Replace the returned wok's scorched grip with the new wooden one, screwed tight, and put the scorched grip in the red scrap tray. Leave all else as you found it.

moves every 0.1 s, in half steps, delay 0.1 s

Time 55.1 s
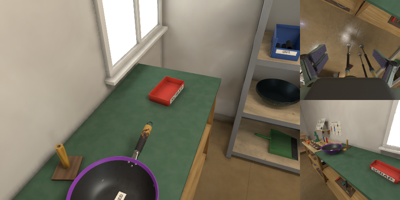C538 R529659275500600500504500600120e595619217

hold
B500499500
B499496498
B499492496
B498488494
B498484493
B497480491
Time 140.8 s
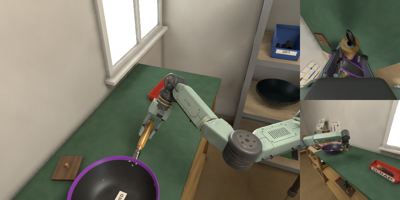C538 R487682426450580469586546478031e564643367

R495504487500500500520
R497504493
R498502496
hold
hold
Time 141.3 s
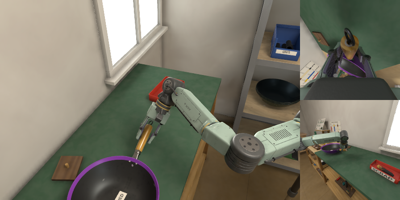C538 R486683424450580469586545478049e564643366

hold
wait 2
R503494502
R507488505
R516476509
R521466512498500499500
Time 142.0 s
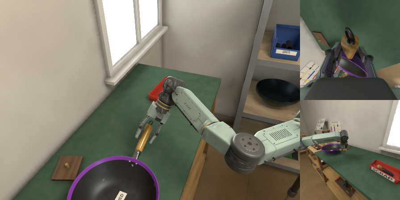C538 R487682424450580469586546478051e565642366

R516452509484498499500e496452527
R505440503465496498500e493414559
R495442497452494498500e489416578
R489450492445492498500
R489464495443492497500
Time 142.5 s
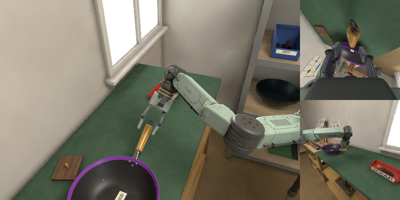C538 R489669425452571448588538470051e563627380

R492472504442490496500
R502492528443490497500e486480615
R512510550448490498500e495472636
R526528572458492497500e504476644
R533538582471494499500e509494633
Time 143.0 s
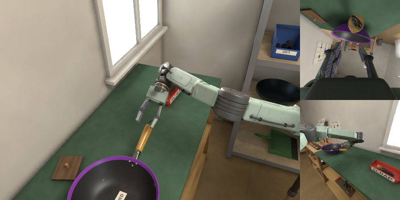C538 R489666431460539417592518464051e560620411

R532540573486496500500e510506605
R526536560e508510572
R519526540500500500500e506508541
R512518525e504504525
R505510513500500500500
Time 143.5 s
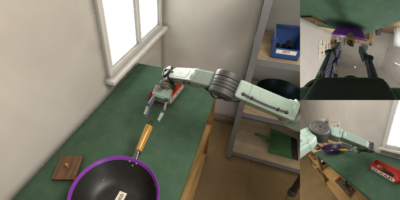C538 R496674447462530413592515465051e562622429

R503504507
hold
hold
hold
R501500498496502492500
R501502498493506483500
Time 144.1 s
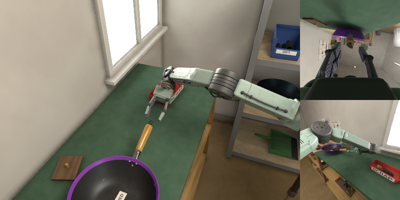C538 R496675448462530413592514465051e562623430

R500502497485512465500
R498500496478518451500
R498500496471522436500
R498502496469524429500
R498502496466526423500
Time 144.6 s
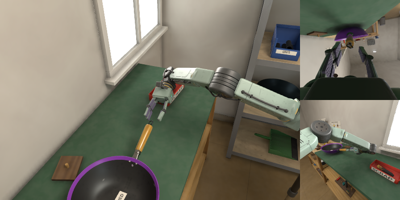C538 R496675447462530413586477455051e563622430

R496502495464528416500
R498502496463530413500
R498502496461530412500
R499502494462530415500
R496502495463530413500e496506492
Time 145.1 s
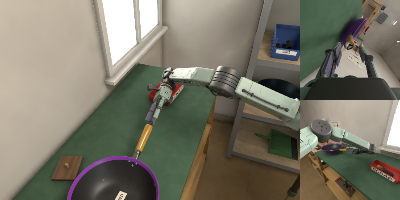C538 R496676446463530412526412459051e563621430

R496502495463530413500
R497502493463528413471
R499502492464526422500
R497504491471522433500
R495506487483514459500
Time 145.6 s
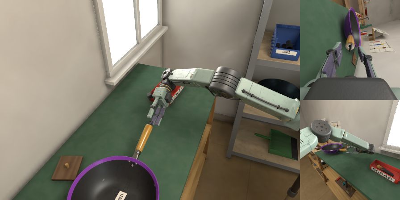C538 R495677444463530412452413491039e563621429

R491506484494506484465
R493504485
R495502489500500500500
hold
hold
